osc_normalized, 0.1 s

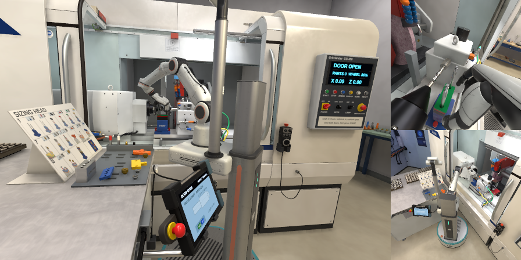R 655 -333 1079, 21 -26 -94, -78 -63 0, 69, tips 21 5 176, 21 128 178, 9 62 105, -14 57 91, -31 56 83. Base. Camera -393 911 1273, 49 -85 -20, -86 -51 4

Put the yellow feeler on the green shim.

[-0.067, 0.083, 0.027, 0.000, 0.000, 0.000, 0.00, 0.000, 0.000, 0.000, 0.000, 0.000, 0.000, 0.000, 0.000, 0.000, 0.000, 0.000, 0.000, 0.000, 0.000, 0.000, 0.000, 0.000, 0.000]
